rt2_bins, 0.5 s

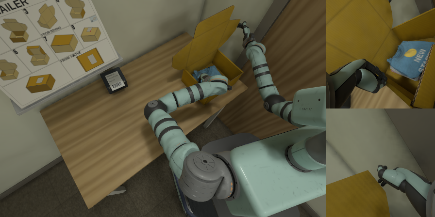R 739 -290 228, 82 56 -12, 56 -83 0, 0, tips 41 72 62, 18 68 105, 4 67 105. L 479 -9 131, 7 2 -100, -100 4 -7, 0, tips 13 -38 101, 19 -43 105, 3 -39 104. Base. Camera 66 353 897, 40 -14 -91, -28 -96 3

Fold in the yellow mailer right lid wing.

0 126 138 128 128 128 128 255 128 128 128 128 128 128 128 128 128 128 128 128 128 128 128 255 128 128 128 128 128 128 128 128 128 128 128 128
